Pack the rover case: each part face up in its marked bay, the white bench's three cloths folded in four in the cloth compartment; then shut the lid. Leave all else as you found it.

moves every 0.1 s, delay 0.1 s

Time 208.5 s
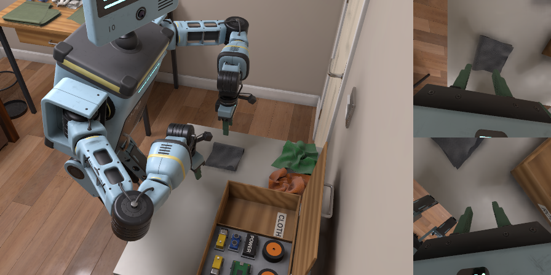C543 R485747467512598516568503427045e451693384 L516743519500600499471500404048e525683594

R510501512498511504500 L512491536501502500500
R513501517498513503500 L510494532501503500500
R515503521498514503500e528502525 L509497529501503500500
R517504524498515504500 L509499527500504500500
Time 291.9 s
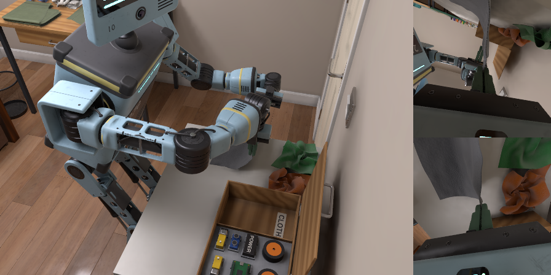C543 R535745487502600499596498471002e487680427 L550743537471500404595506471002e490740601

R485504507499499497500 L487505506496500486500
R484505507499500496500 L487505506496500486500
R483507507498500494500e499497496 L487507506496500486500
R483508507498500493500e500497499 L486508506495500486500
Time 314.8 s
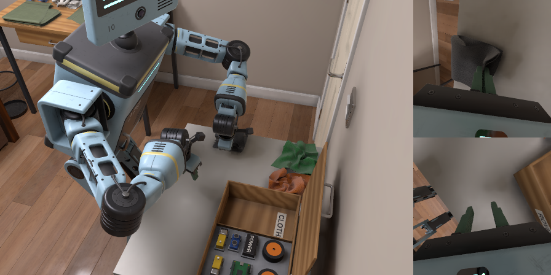C543 R482747464515597521581500441040e448681381 L519772526514588545475547416003e525698572

L503501510
L503500509
L502500508
L502501506
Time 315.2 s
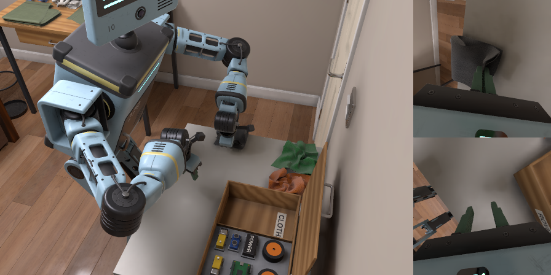C543 R482747464515597521581500441040e448681381 L520772530514588545475547416003e525697577

L502501504
hold
hold
hold
L500499500500500501511
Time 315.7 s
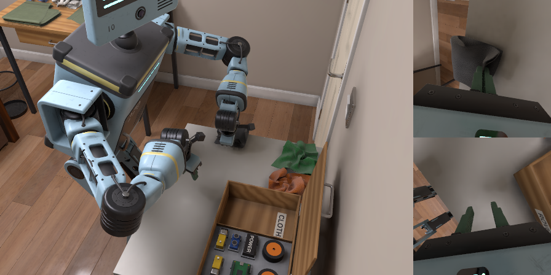C543 R482747464515597521581500441040e448681381 L521772531514588545475547416003e525697578

L499498500
L499497498
L499497496
L499497494
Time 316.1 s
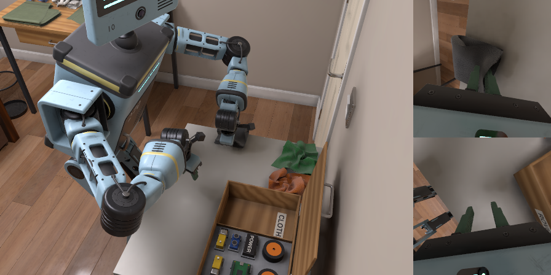C543 R482747464515597521581500441040e448681381 L521771530513588545475547416014e525696577

L498498492
L497498490499500500500
L496498489499500501503
L496494489497500501500
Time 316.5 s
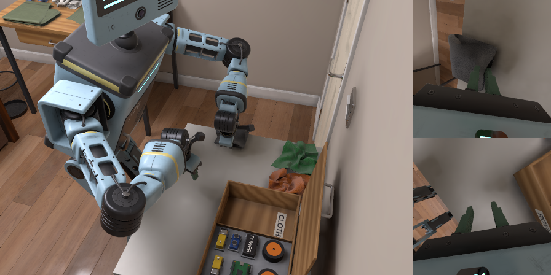C543 R482747464515597521581500441040e448681381 L519770526513589544474546415016e525697574

L497490491494500501500
L499487495491500502500e502490515
L500487500488500504513e501489526
L502487506485500505500
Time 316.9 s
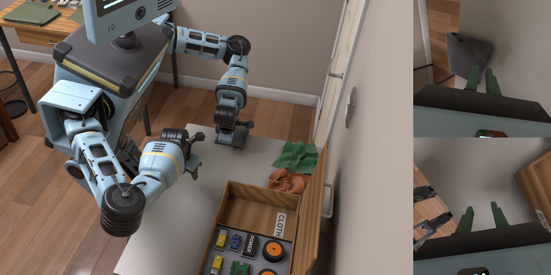C543 R482747464515597521581500441040e448681381 L519764524509594532473534410029e526693580

L503489511484500505500
L504489513483500505500
L504489513483500505500
L504488512483500505500
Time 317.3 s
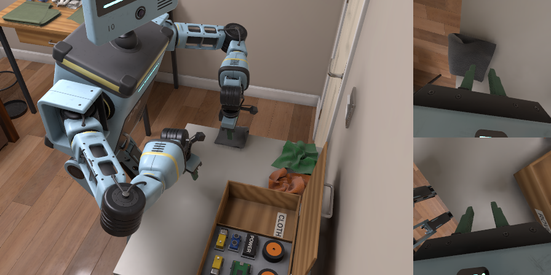C543 R482747464515597521581500441040e448681381 L520760528503599511471511405030e524692595

L503488512483500505500
L503491513483500505500
L504494513483501505526
L505498514484500505500
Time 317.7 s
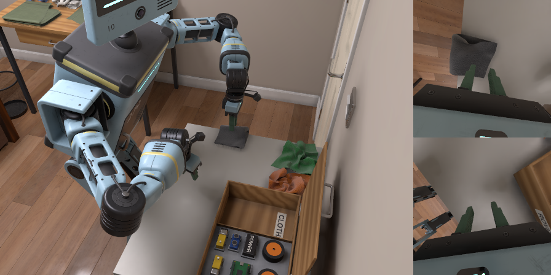C543 R482747464515597521581500441040e448681381 L522755534494598481471480406035e513690620

L505501514484500505500
L505503514483500505500
L505503514483500505500
L504503515483500505500
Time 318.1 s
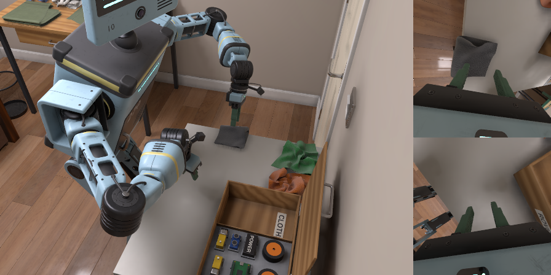C543 R482747464515597521581500441040e448681381 L524756541486590458474455414056e502690633

L505503515483500505500
L505503515483500505500
L505503515483500504500
L505503515484500504500
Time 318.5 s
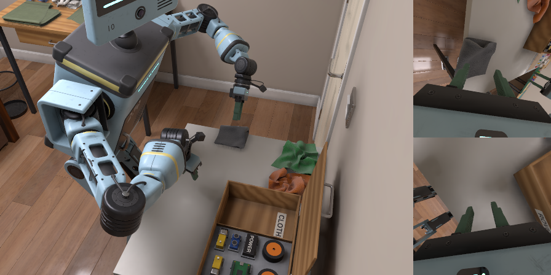C543 R482747464515597521581500441040e448681381 L526757547480574436479433429056e493691641

L505503515484500505500
L505505513483500505500e494506503
L504508512483500505508e498509499
L504511510483500505500e501514496
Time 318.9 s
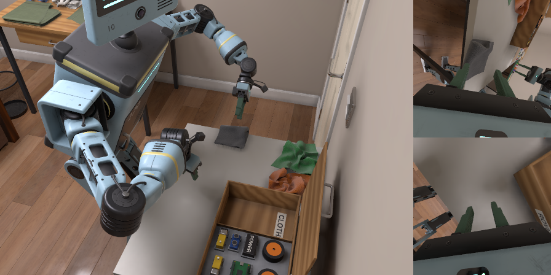C543 R482747464515597521581500441040e448681381 L528760553475554420485416448063e490694642

L504513508483501505500
L503515507483501505500
L504514507483500504500e500530488
L503515508483499504500e498534485
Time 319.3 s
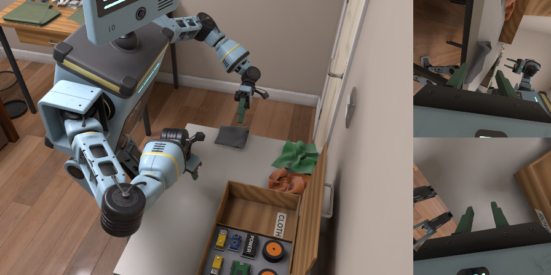C543 R482747464515597521581500441040e448682381 L530766557472530409492404472064e491704638

L503515508484500505500e499533482
L503514505487500504500e500531481
L501513501489500503500e499528482
L500511500491500502500e499523483
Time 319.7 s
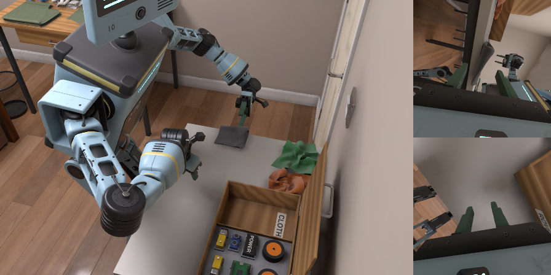C543 R482747464515597521581500441040e448681381 L531772559471508405498400493064e491718630

L499510499494500502500e499518485
L499507498496500502500e499513490
L500505498e499509493
L500503499499500500500e498506496
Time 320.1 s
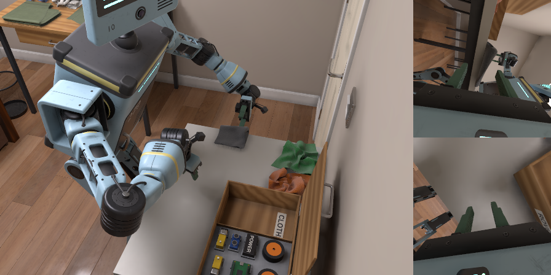C543 R482747464515597521581500441040e448682381 L531775559471500404501400499064e490724625

L500500500e498503498
hold
hold
L499500497500500500492
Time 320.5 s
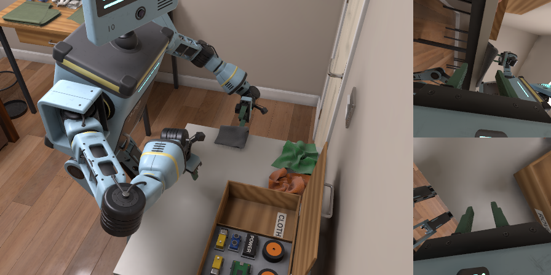C543 R482747464515597521581500441040e448681381 L531775559471500404500400500064e490725624

L498500494e496503501
L496499491e493505501
L495498487e491506501
L495498486e491506500
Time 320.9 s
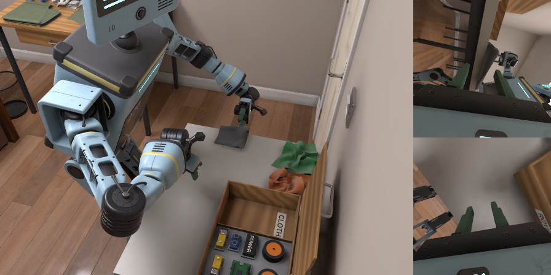C543 R482747464515597521581500441040e448682381 L529775555471500404500400500056e487727625

L494499486500500500492e491507500
L496499488e493505499
L497499491e494504499
L497498492e495504499
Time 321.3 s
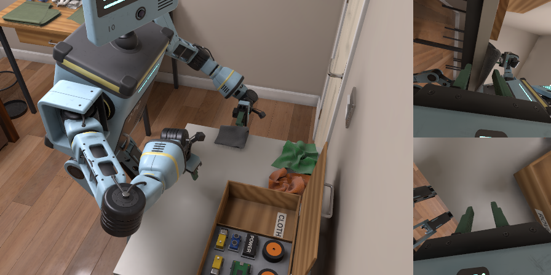C543 R482747464515597521581500441040e448681381 L527774550471500404500400500048e484730624

L497499493e495504499
L498499495e496504499
L499500497e496503499
L500500498e496503499
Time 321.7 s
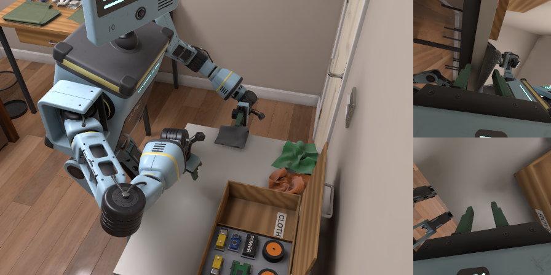C543 R482747464515597521581500441040e448682381 L526774547471500404500400500048e483731624

Le497503498
hold
hold
hold
L500500500500500500486
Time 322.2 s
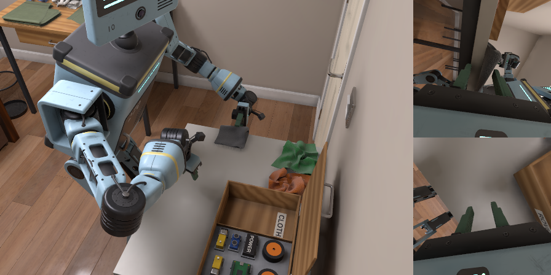C543 R482747464515597521581500441040e448682381 L526774547471500404500400500048e482732623

L500499500500500500472e496503499
Le495504499
L499499499
hold
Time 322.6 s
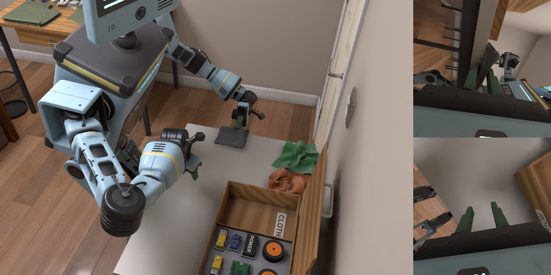C543 R482747464515597521581500441040e448682381 L526774547471500404500400500020e481734623

hold
L500500501500500500480
hold
hold
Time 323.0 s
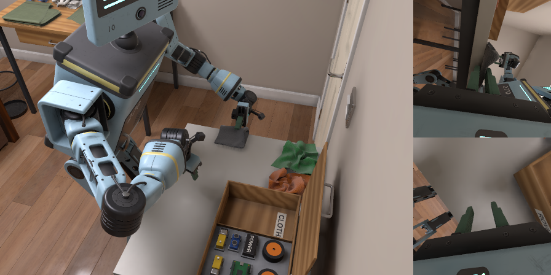C543 R482747464515597521581500441040e448682381 L526773547471500404500400500004e481733623

hold
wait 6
L500498500501500500500
L500496500
L501493500503499500500
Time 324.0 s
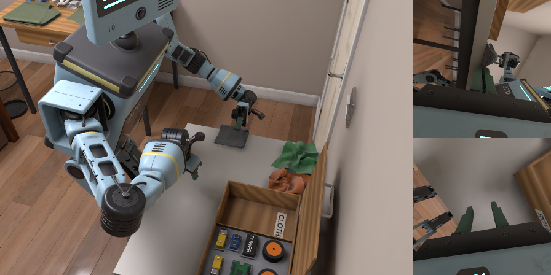C543 R482747464515597521581500441040e448682381 L526773547471501404500400499004e481733624

L501489499504499499500
L500482497507500498500
L500476494509500497500
L500472492511500496500
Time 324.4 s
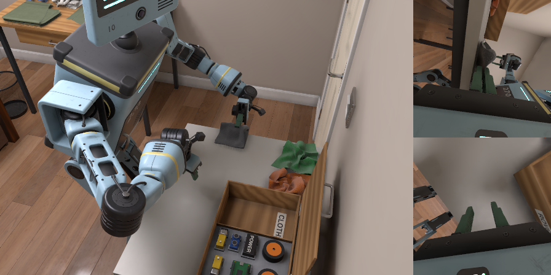C543 R482747464515597521581500441040e448682381 L526767546472509405498400491004e480727631

L500470491512500497500
L500470488512500497500
L501471485512500497500
L501472482511500497500
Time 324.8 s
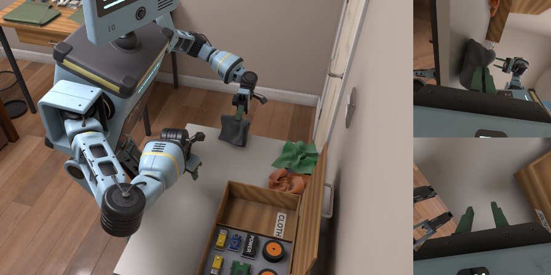C543 R482747464515597521581500441040e448682381 L526754541473528408493404473004e483716637

L501473481511500497500
L501473481510500497500
L501473481510500497500
L502474479509500497500
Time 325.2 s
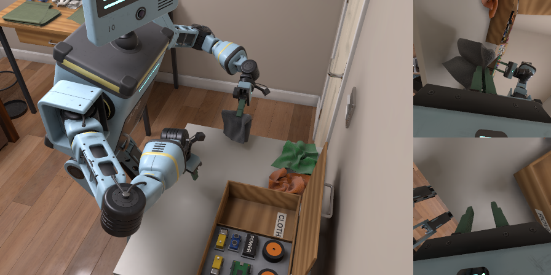C543 R482747464515597521581500441040e448682381 L527742533474544414488410458004e490710636

L502476476507500498500
L503479473505500499500
L503480471504500499500
L503481472504500499500
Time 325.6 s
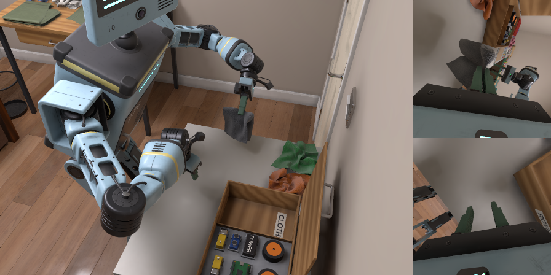C543 R482747464515597521581500441040e448682381 L528731521476553419485415449004e499709628

L503483474503500499500
L503487481502500499500
L502492489
L501496495
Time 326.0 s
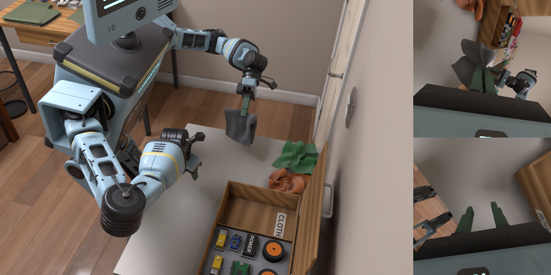C543 R482747464515597521581500441040e448682381 L529725511476557421484418445004e506709620

L500499498
L500500499501500500500
L500500500
hold
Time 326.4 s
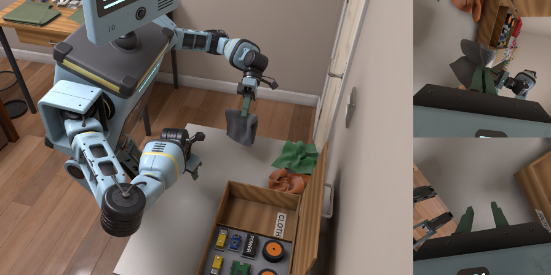C543 R482747464515597521581500441040e448682381 L529724510476558422484418445004e506709620

hold
hold
hold
B500495500
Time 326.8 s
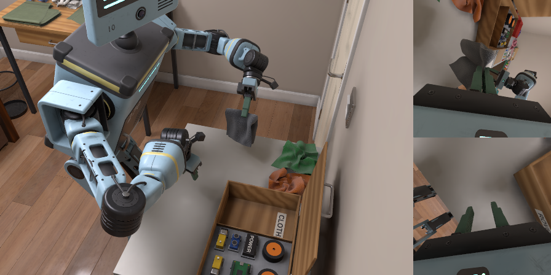C543 R482747464515597521581500441040e448682381 L529724511476558422484418445004e506709620

B500487500
B500479501
B500475501
B500475500
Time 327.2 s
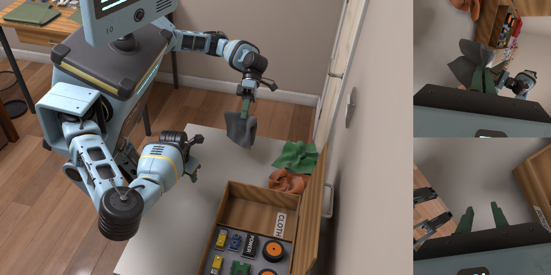C543 R480747458515597521581500441040e446682373 L527724505477558422484418445004e504709612

B500480500
B500488500
hold
hold
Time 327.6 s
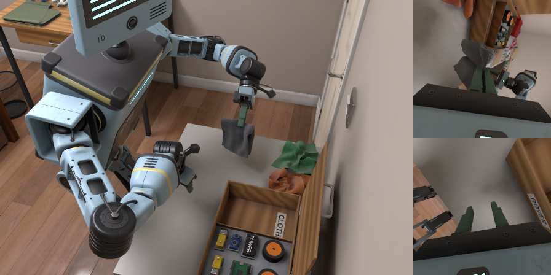C543 R478747450515597521581500441040e444682367 L525724497477558422484418444004e502709606

hold
hold
hold
hold
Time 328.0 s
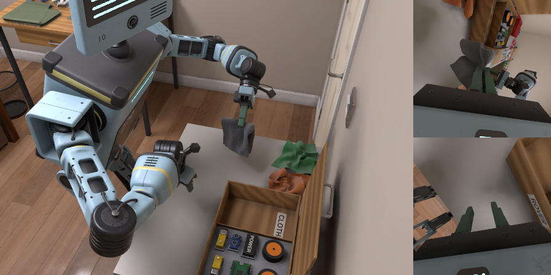C543 R478747451515597521581500441040e444682368 L525724498477558422484418445004e502709607

hold
hold
hold
hold
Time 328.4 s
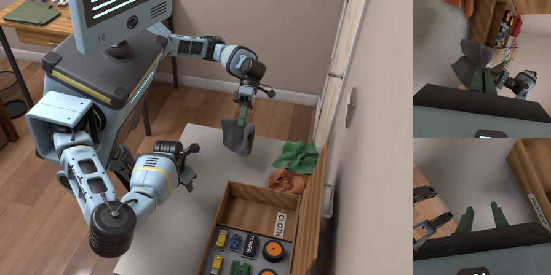C543 R478747451515597521581500441040e444682368 L525724498477558422484418445004e502709607

hold
hold
hold
hold
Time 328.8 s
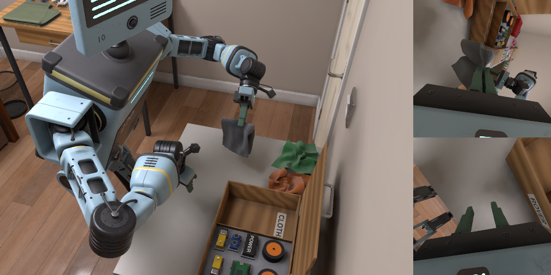C543 R478747451515597521581500441040e444682368 L525724498477558422484418445004e502709607

hold
hold
hold
hold
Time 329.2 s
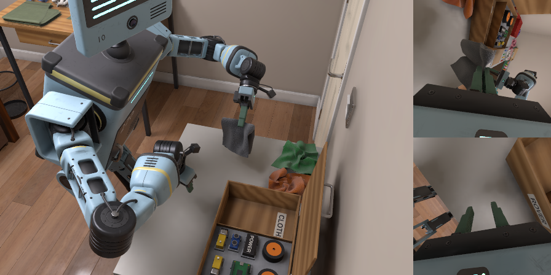C543 R478747451515597521581500441040e444682368 L525724498477558422484418445004e502709607

hold
hold
hold
hold
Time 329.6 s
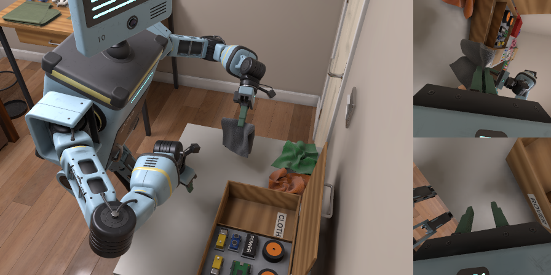C543 R478747451515597521581500441040e444682368 L525724498477558422484418445004e502709607

hold
hold
hold
hold
L501499496500497500500
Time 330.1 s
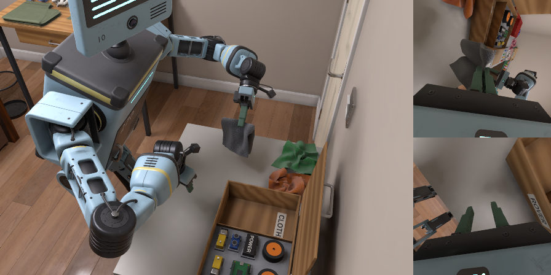C543 R478747451515597521581500441040e444682368 L525724498477558422484418445004e502709607

L503499491500494500500
L505499484501490500500
L507498478501487500500
L508497474501484500500
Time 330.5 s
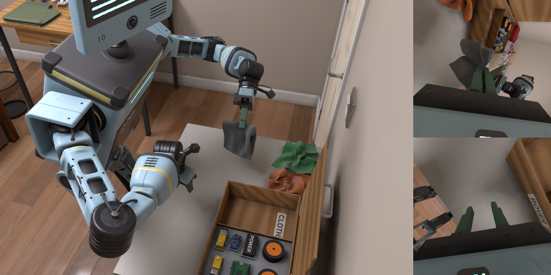C543 R478747451515597521581500441040e444682368 L527724492486558420491419442004e504709604

L509498474501483500500
L509497474501483500500
L509497474501483500500
L508497474501483500500
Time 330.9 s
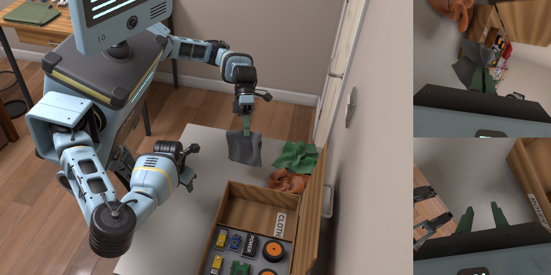C543 R478747451515597521581500441040e444682368 L530723482503560420504420440004e507710598

L508498474501483500500
L509497475501482500500
L509497475501482500500
L509498475501483500500
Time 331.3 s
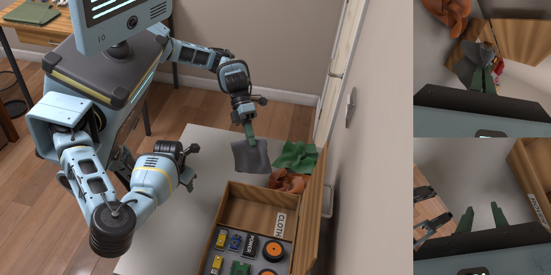C543 R478747451515597521581500441040e444682368 L534722469526561425521421442004e512714580

L509499475500483500500e506504462
L509500475500483500500e504503461
L509501475501483501500e501503459
L509501475501482501500e499502457
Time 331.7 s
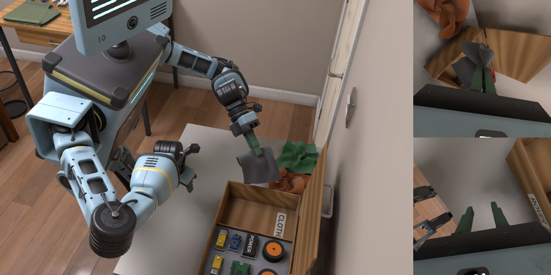C543 R478747451515597521581500441040e444681368 L538721458544562435535421449004e514715563

L509502475500483500500e498501458
L509503475500483500500e497499458
L509502475501483501500
L508501475501483501500
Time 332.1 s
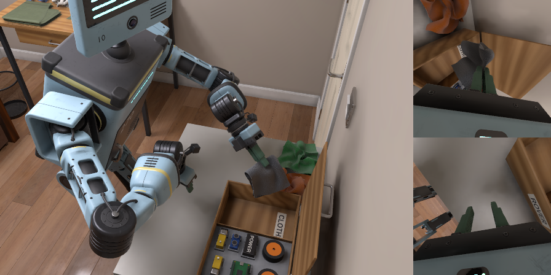C543 R478747451515597521581500441040e444682368 L543722447559563449548422460004e512715544

L508502475500483501500
L508503476500483500500
L508503477501484500500
L507505480501487501500
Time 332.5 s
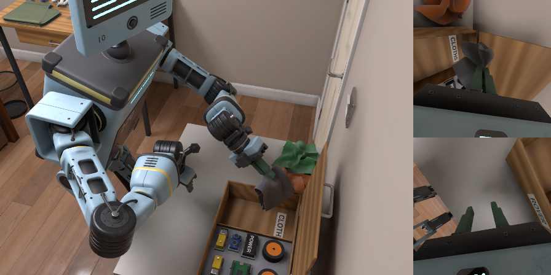C543 R478747451515597521581500441040e444682368 L546723437569564465557423471004e508713529

L507508484500490502500
L507512490500494502500e493493484
L506513494501497502500
L505510496500498502500
